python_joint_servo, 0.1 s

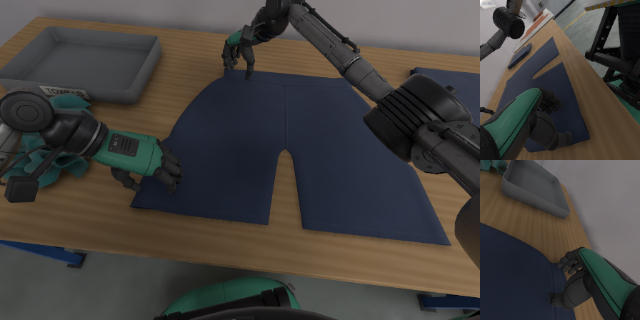R joints 72 22 -49 54 64 -61 -22, 702 -142 35, 0 0 -100, 78 63 0, 52, tips 15 13 125, 21 80 126, 4 80 126, -12 81 122, -27 83 110. L joints 32 40 -29 120 79 -90 -49, 374 97 34, 0 1 -100, 16 99 1, 52, tips 15 -13 124, 21 -80 125, 4 -80 125, -12 -81 122, -28 -83 110. Torso joints 211. Base. Head -12 48. Camera 146 -16 445, 52 -14 -84, -20 -98 3
right.servo_j([1.251, 0.381, -0.850, 0.935, 1.121, -1.069, -0.379])
right.gripper.move(0.052)
right.move_thumb(0.015, 0.013, 0.125)
right.move_index(0.021, 0.080, 0.126)
right.move_middle(0.004, 0.080, 0.126)
right.move_ring(-0.012, 0.081, 0.122)
right.move_little(-0.027, 0.083, 0.110)
left.servo_j([0.552, 0.701, -0.512, 2.098, 1.380, -1.564, -0.853])
left.gripper.move(0.052)
left.move_thumb(0.015, -0.013, 0.124)
left.move_index(0.021, -0.080, 0.125)
left.move_middle(0.004, -0.080, 0.125)
left.move_ring(-0.012, -0.081, 0.122)
left.move_little(-0.028, -0.083, 0.110)
torso.move(0.211)
base.move(0.000, 0.000, 0.000)
head.move(-0.208, 0.836)

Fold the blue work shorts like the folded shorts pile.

right.servo_j([1.247, 0.387, -0.847, 0.942, 1.125, -1.071, -0.384])
right.gripper.move(0.060)
right.move_thumb(0.015, 0.007, 0.125)
right.move_index(0.021, 0.087, 0.126)
right.move_middle(0.004, 0.087, 0.126)
right.move_ring(-0.012, 0.088, 0.122)
right.move_little(-0.027, 0.089, 0.109)
left.servo_j([0.554, 0.697, -0.516, 2.094, 1.377, -1.562, -0.854])
left.gripper.move(0.061)
left.move_thumb(0.015, -0.006, 0.124)
left.move_index(0.021, -0.087, 0.125)
left.move_middle(0.004, -0.087, 0.125)
left.move_ring(-0.012, -0.088, 0.122)
left.move_little(-0.028, -0.090, 0.109)
base.move(0.000, 0.000, 0.001)
head.move(-0.207, 0.838)
